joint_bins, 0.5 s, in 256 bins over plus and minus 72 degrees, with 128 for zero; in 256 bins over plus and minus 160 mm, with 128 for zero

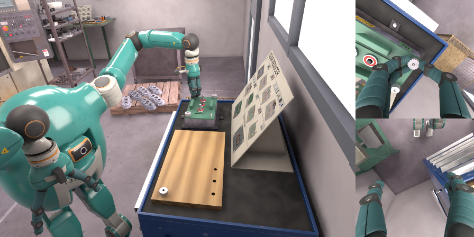R joints 109 68 -55 122 114 -103 -6, 367 -149 1073, 0 0 -100, 0 100 0, 126, tips 0 -75 146, 12 74 147, -12 74 147. L joints 97 136 -78 112 -68 91 143, 264 554 1040, 0 0 -100, -81 58 0, 15, tips 0 16 145, 12 -16 146, -12 -16 146. Torso joints 436. Base. Camera 842 -281 1534, -54 66 -52, 80 59 -8

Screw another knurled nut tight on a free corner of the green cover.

128 128 128 128 128 128 128 255 128 128 128 128 128 128 128 128 128 139 127 122 127 125 133 25 1 128 128 128 128 128 128 128 128 128 128 128 128 128
